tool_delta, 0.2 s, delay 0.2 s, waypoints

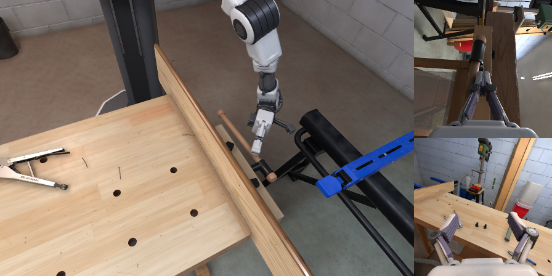R -774 237 434, 69 7 -73, -69 -25 -68, 96. L 177 611 412, -31 3 -95, 1 -100 -3, 0. Camera 1388, 4 80 59, 100 -5 0

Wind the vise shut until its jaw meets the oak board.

R500500501500500500500 L508442511515504486501
